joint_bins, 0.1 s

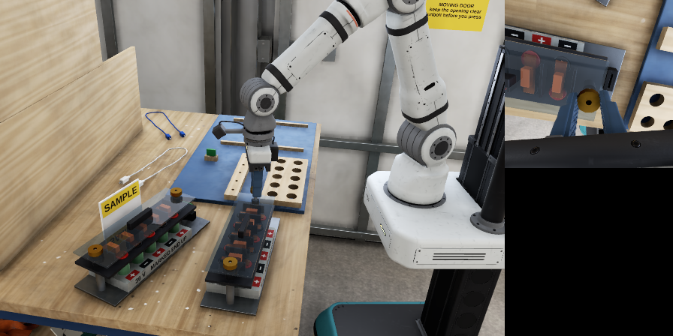R joints -18 18 113 0 49 -166, 501 139 123, 0 0 -100, 7 -100 0, 25. Torso joints 441. Camera 550 1066 667, -4 -88 -47, -100 3 2

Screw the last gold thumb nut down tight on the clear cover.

128 129 128 128 126 128 1 128
